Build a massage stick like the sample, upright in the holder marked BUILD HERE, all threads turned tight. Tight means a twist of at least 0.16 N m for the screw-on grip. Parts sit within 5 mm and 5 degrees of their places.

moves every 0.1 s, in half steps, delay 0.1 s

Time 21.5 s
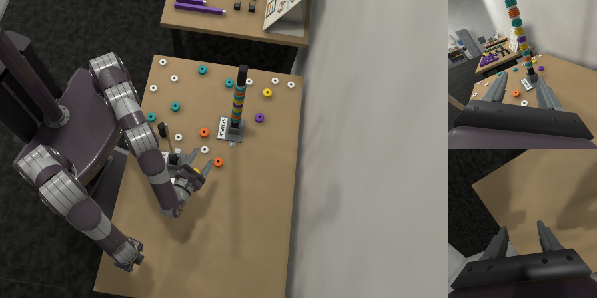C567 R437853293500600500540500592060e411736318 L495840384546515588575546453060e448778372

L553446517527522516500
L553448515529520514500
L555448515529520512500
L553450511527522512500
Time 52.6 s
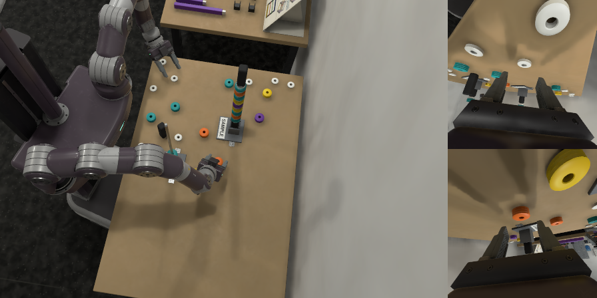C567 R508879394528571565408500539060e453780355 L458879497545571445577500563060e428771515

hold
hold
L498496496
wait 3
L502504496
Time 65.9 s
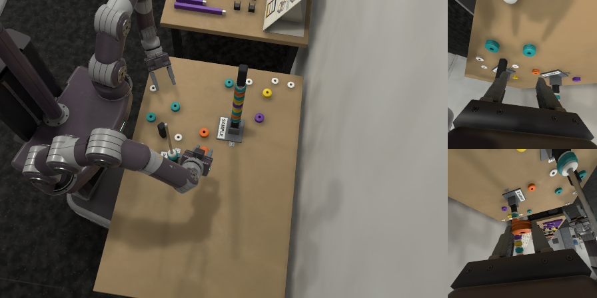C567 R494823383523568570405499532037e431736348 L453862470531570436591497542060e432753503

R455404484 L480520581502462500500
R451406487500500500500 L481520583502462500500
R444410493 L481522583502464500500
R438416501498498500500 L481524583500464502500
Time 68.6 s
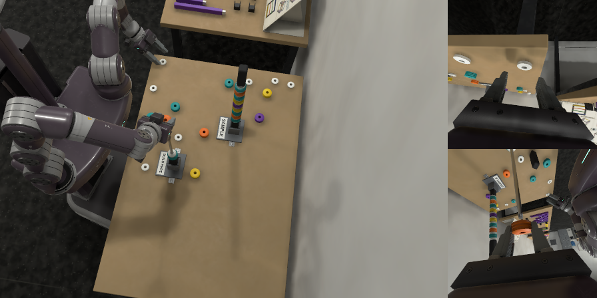C567 R464788394522571567405500531037e392713355 L445882517565570472540500592060e407774516

R498510498 L506526496
R498510496 L502518496
R500508496 L500508498500500500460
R500508496 L500502498
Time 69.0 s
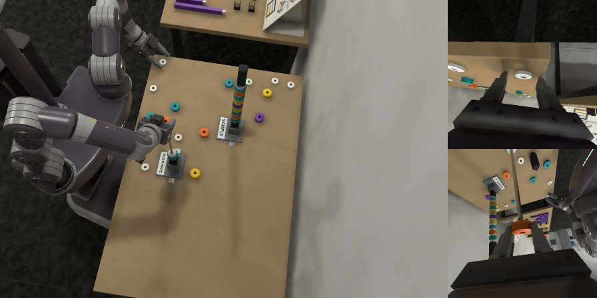C567 R464790394522571567405500531037e393713354 L447888517565570472540500592060e409780517

R500506498
R500504498
hold
hold
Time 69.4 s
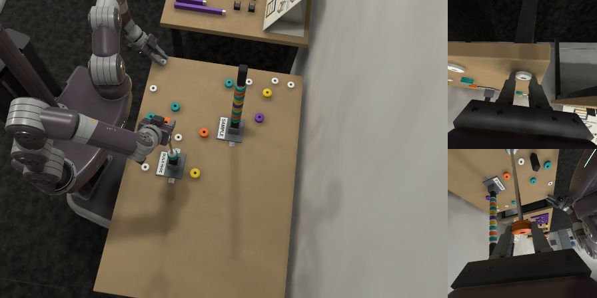C567 R464792394522571567405500531037e394713354 L447888517565570472540500592029e409780517

hold
hold
R500498498
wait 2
R500512498 L502484496
R500530498 L503466488500504500500
R500552496 L508448470500510500500
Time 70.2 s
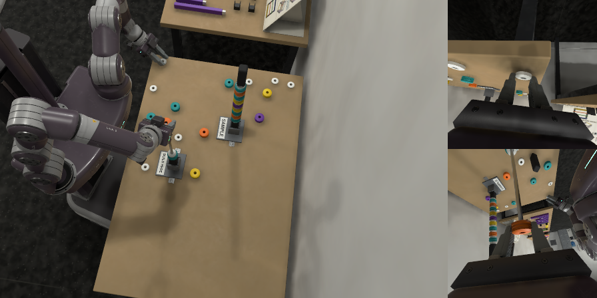C567 R464793394522571567405500531037e395713354 L447886516565571472540500592029e409779517

R498570496 L513434451500518500500
R498586496 L518428433500526500500
R500596496 L520428421500530498500
R500600498498500500500 L521432413500532498500
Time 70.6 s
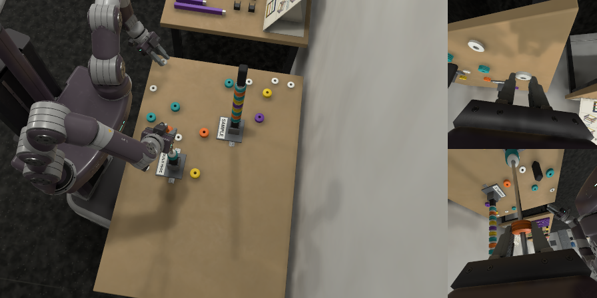C567 R464810394522570568405500531037e404717354 L450872505560571464553499585029e413766513

R498598498 L521434411500534498500
R498598496 L521434411498534500500
R498598496 L519432411498536500500
R498594498 L519430413498536498500
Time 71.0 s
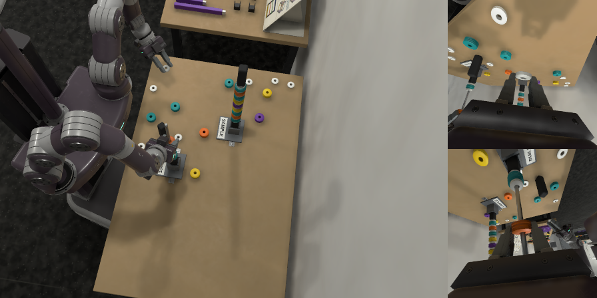C567 R464832394521571567405500531037e420727354 L454858486549572451572499570029e422751504

R498588498 L519430413498536496500
R498570498 L517428415498536498500
R498548498 L516426419496536498500
R498526498 L516422423494538498500
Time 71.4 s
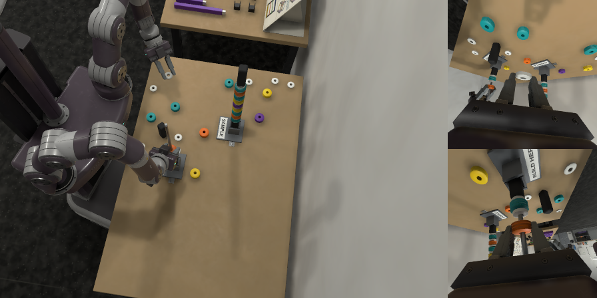C567 R465850394522571567405500531037e433741354 L459843468535571440588498548029e431737491

R498512498500500500523 L514422425496538496500
L514422425496538496500
L512420427494538498500
L512422427494538498500
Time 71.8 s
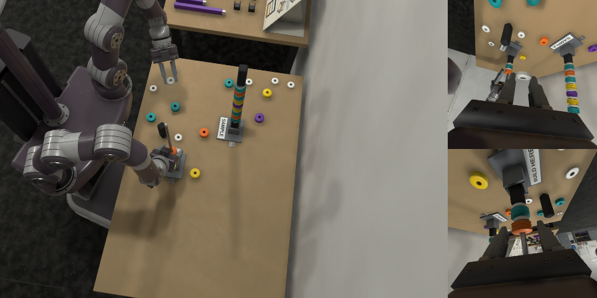C567 R465852394522571567405500531060e435745354 L462829453520570432597497526029e435724473

R498498498 L510424424496538498500
R495496488 L508426420498538500500
R490496471 L506428418498536500500
R485498449500498500500e508496458 L507432416498536500500e488492469
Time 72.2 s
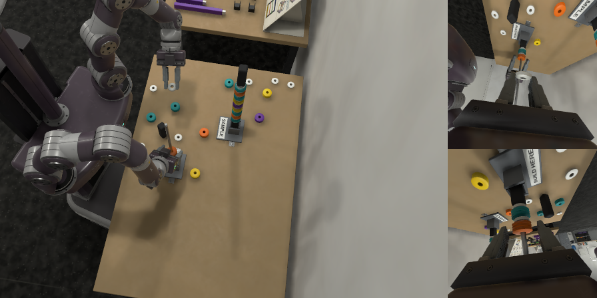C567 R464852392522571567405500531060e435744354 L465811435497569428600497494029e432717456

R488502435500494500500 L507434416498536500500e484490457
R510516434500488500500 L507436414500536500500e484492461
R533532446500480500500 L503438412502536502500e490496467
R554546469500476498500 L501442410502534502500e500496472
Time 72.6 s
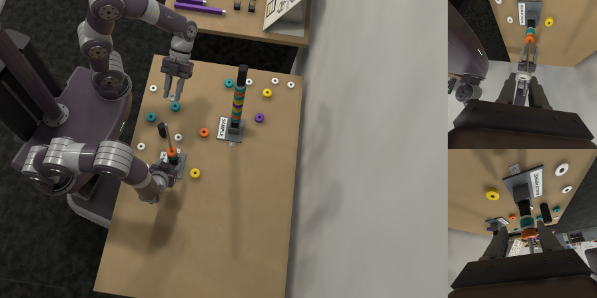C567 R465855379517571569403500524060e437746343 L466797416478570432594498467029e428714446

R565558492500476498492 L497448410500532502500e505498474
R566562508500476496500 L489458413500528502500e507500476
R561562515500478496500 L482470421500522502500e505500478
R549556521498480498500 L479482439498514500500e501500484
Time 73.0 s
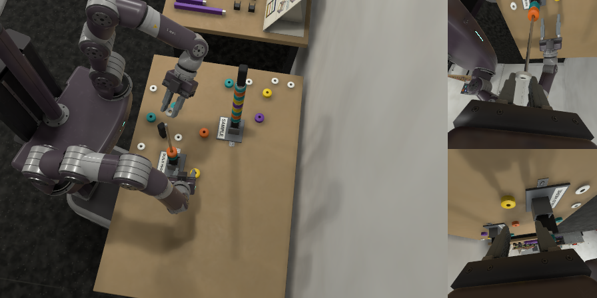C567 R478868377504570571400501505052e446762340 L465788397462571441584500446029e428713440

R537548522498482502500 L482494459e499500490
R521538517498488502500 L489498481e500500496
R509528511 Le502500498
R502514506500500498500 L496498500
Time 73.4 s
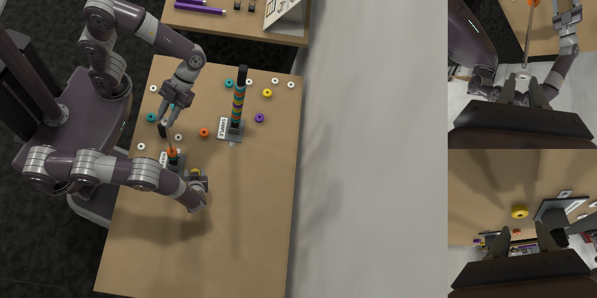C567 R485878381495571570400499493052e452777344 L462787390460571442582500443029e427713438

hold
hold
hold
hold
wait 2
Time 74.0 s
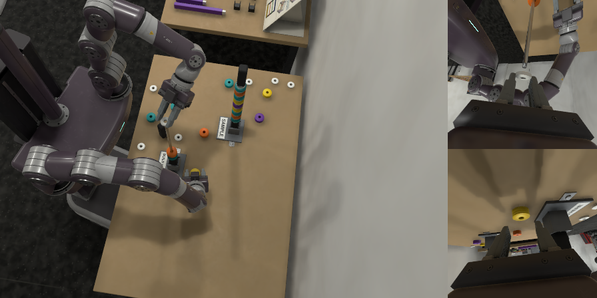C567 R485879381495571570400500494052e452779345 L462787390460571442582500443029e427713438

R498496502 L496498500
hold
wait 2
L496508500
L496514500
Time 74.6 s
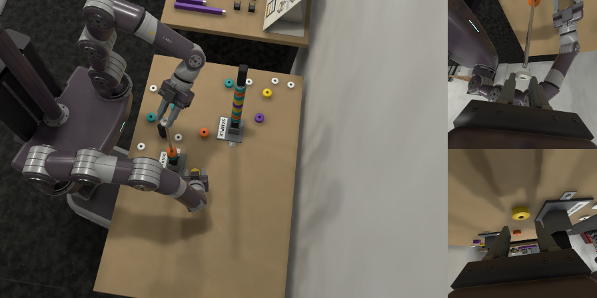C567 R485879382495571570400500494052e452779345 L462786390460571442582500443029e427713438

L496514500
L498512500
L498510500
L498508500
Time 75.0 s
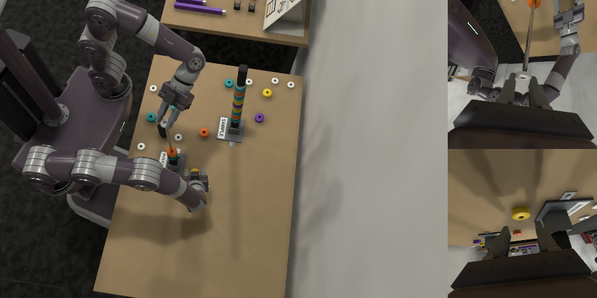C567 R485879382495571570400500494052e452779345 L462790390460571442582500443029e428713437

L498506500
hold
hold
hold
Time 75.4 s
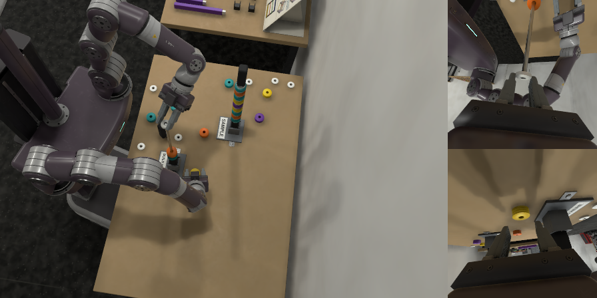C567 R485879382495571570400500494052e452779345 L462791390460571442582500443029e429714437

L496512500
L496532500
L498558500
L498582500
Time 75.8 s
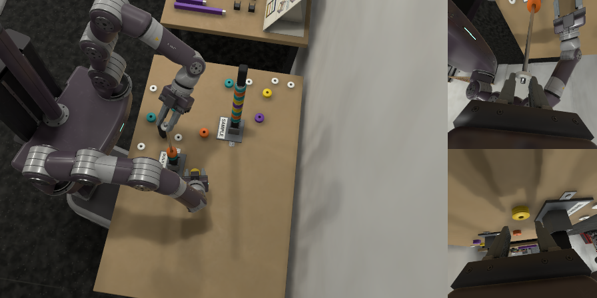C567 R485879382495571570400500494052e452779345 L462796390459570442582500442029e431714437

L498598500
L496604500
L496606502
L496606502
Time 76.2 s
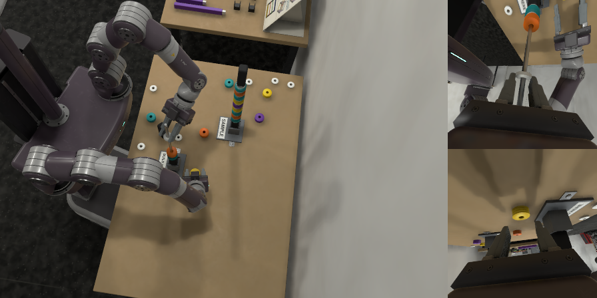C567 R485879382495571570400500494052e452779345 L462815389459570442582500442029e445721433

L498604500
Re498502500 L498598500e575562482
L498580502
R498498500 L498558502
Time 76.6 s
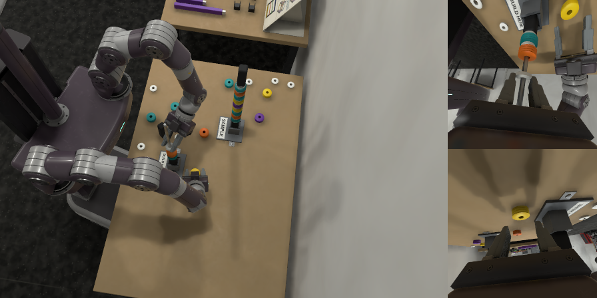C567 R485879382495571570400500494052e452779345 L462841390459570442582500442029e461734430

L496532500
L498512498500500500531
hold
L498500500
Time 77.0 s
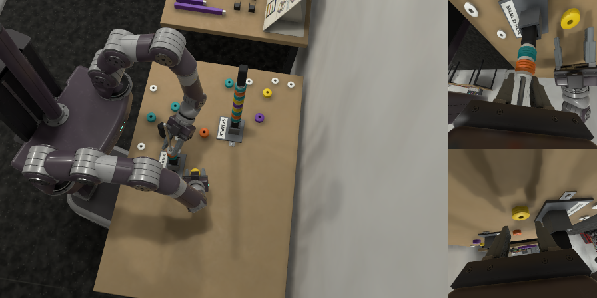C567 R485879382495571570400500494052e452779345 L462847390459570442582500442050e467740428

hold
L500498502
L505496512
L513498527
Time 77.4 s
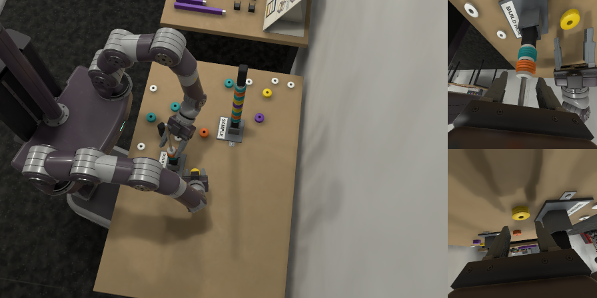C567 R485879382495571570400500494052e452779345 L462847390459570442582500442060e467740428

L517500551500498500500
L516504571502494500500
L503512584502490500500
L487522589502488500500
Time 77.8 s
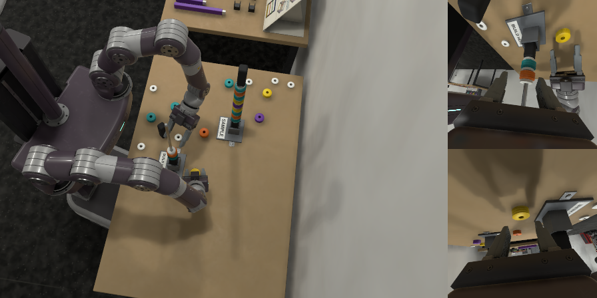C567 R485879382495571570400500494052e452779345 L466848403461570441584500445060e469741437

L471528589502484500500
L461532584502482500500
L455538582504482500500
L454542580504480500500
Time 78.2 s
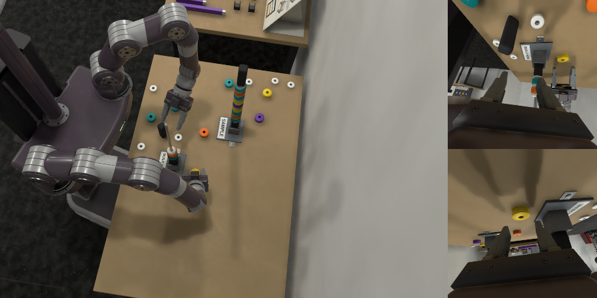C567 R485879382495571570400500494052e452779345 L461853420467570437589501455060e470745455

L452544573502480500500
L448548569502480500500
L443552561502480500500
L437554551502482498500
